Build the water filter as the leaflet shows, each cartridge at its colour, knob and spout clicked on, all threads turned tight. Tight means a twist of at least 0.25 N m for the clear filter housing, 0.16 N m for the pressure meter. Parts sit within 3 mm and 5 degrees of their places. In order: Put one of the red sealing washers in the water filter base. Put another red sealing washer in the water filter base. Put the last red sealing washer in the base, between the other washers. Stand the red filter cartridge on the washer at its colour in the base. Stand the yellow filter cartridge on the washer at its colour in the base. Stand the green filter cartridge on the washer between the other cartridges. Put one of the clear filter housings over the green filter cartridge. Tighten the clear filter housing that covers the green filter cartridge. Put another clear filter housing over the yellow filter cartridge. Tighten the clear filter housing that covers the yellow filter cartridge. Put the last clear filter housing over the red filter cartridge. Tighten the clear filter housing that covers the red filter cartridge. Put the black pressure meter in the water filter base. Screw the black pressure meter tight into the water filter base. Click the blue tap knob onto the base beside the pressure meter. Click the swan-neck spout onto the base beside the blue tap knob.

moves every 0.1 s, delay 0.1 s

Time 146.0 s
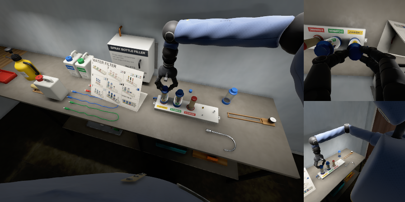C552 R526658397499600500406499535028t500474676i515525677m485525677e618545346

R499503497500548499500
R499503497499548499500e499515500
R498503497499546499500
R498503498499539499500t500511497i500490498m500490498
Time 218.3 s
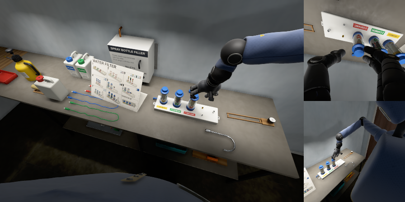C552 R577652375503594533400500510051t500462677i515536678m485537678e664523309

R549506482498498495500e528505464
R549506483499498495500e527504462
R549506485499498496500e525507462
R549507486499499496500e524509462
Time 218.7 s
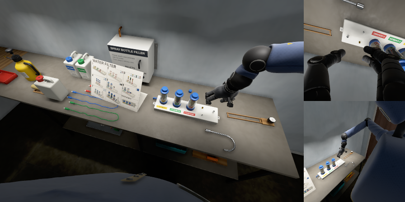C552 R602655367508595531400507506051t500462677i515536678m485537678e676525293

R550508487499498495500e521509464
R550509489498498495500e520512464
R550509491498498496500e522524459
R550510491499498496500
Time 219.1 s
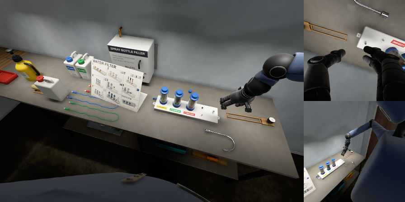C552 R624660362513595529401513502051t500462677i515536678m485537678e686529276

R551511491499498496500
R550511493499498496500
R549511495499498496500e510509471
R550511496499498496500e508508475
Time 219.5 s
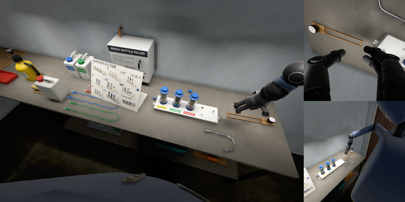C552 R644665360516595528401517499051t500462677i515536678m485537678e693537260

R550512497499498496500e508515474
R550513497499498497500e508521475
R551512497496498499500
R551511498493498502500
